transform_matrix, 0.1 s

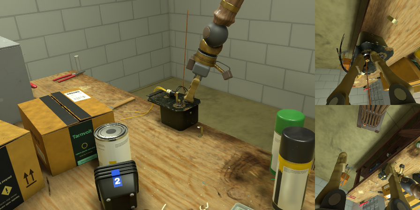R 363 20 379, 0 0 -100, 0 100 0, 100. L 561 292 100, 36 6 -93, -16 99 0, 15. Camera 322 1119 468, 36 -83 -42, -93 -37 -6
right matrix: -1.000 -0.001 -0.002 0.363 -0.001 1.000 -0.003 0.020 0.002 -0.003 -1.000 0.379; gripper: 0.100
left matrix: -0.920 -0.161 0.358 0.561 -0.149 0.987 0.060 0.292 -0.363 0.002 -0.932 0.100; gripper: 0.015

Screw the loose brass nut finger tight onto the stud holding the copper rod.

right matrix: -1.000 -0.001 0.000 0.363 -0.001 1.000 -0.002 0.021 0.000 -0.002 -1.000 0.379
left matrix: -0.927 -0.108 0.359 0.561 -0.100 0.994 0.040 0.295 -0.361 0.001 -0.933 0.099; gripper: 0.009
